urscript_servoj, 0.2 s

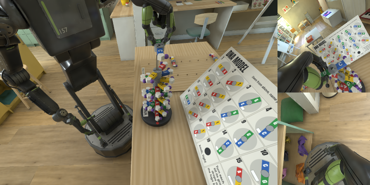R joints -34 17 -16 75 69 -20 38, 121 -144 545, 10 87 -48, 43 -47 -77, 96, tips 15 -12 123, 21 106 124, 4 106 125, -13 107 122, -28 104 102. L joints 119 24 -102 108 80 -102 126, 474 102 1139, 9 -3 -100, -70 -71 -4, 11, tips 15 -35 124, 24 -60 125, 6 -60 125, -10 -43 56, -22 -42 51. Torso joints 462. Base. Camera 713 -194 1307, -54 45 -71, 69 71 -8
servoj([-0.5949, 0.3054, -0.2760, 1.3059, 1.2072, -0.3490, 0.6714]) # right
rq_move(0) # right
set_thumb([0.015, -0.012, 0.123]) # right
set_index([0.021, 0.106, 0.124]) # right
set_middle([0.004, 0.106, 0.125]) # right
set_ring([-0.013, 0.107, 0.122]) # right
set_little([-0.028, 0.104, 0.102]) # right
servoj([2.0731, 0.4133, -1.7877, 1.8913, 1.4027, -1.7730, 2.1928]) # left
rq_move(226) # left
set_thumb([0.015, -0.035, 0.124]) # left
set_index([0.024, -0.060, 0.125]) # left
set_middle([0.006, -0.060, 0.125]) # left
set_ring([-0.010, -0.043, 0.056]) # left
set_little([-0.022, -0.042, 0.051]) # left
set_torso([0.462])
set_base([0.000, 0.000, 0.0000])

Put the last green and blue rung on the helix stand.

servoj([2.0660, 0.4080, -1.7892, 1.9016, 1.4001, -1.7740, 2.2099]) # left
rq_move(255) # left
set_thumb([0.017, -0.052, 0.117]) # left
set_index([0.022, -0.050, 0.121]) # left
set_middle([0.006, -0.052, 0.121]) # left
set_ring([-0.011, -0.042, 0.056]) # left
set_base([0.000, 0.000, -0.0002])
